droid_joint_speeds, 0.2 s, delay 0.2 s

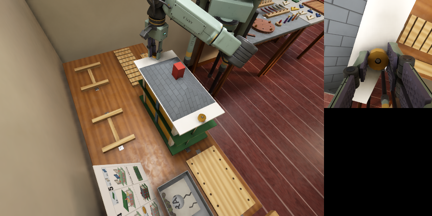R joints -11 111 64 102 63 109 -73, 532 -303 299, 0 -1 -100, -45 -89 1, 27. Torso joints 612. Base. Camera 1119 -164 771, -54 -7 -84, -23 97 7

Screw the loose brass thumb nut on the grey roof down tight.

[-0.03, 0.00, -0.01, 0.01, -0.02, -0.03, 2.13, 0.82, -0.001, 0.000, 0.000, 0.00]
